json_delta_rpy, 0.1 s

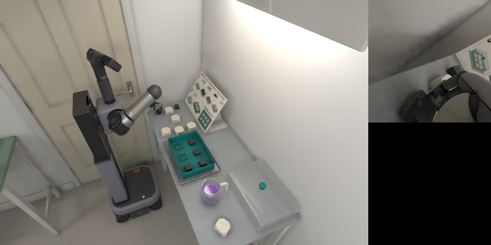R 371 177 20, 0 -1 -100, 95 30 0, 23, tips 12 14 104, 12 63 106, 5 36 62, -8 34 55. Base. Camera 132 -1125 1099, 24 69 -68, 93 -36 -3

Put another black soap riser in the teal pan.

{"arm": {"grip": 0.08, "thumb": {"thumb_x": 0.0, "thumb_y": 5.9, "thumb_z": -0.9}, "index": {"index_x": 1.0, "index_y": -5.1, "index_z": -0.9}, "middle": {"middle_x": 0.0, "middle_y": 0.1, "middle_z": -1.3}, "ring": {"ring_x": 0.0, "ring_y": -0.2, "ring_z": -1.9}}}
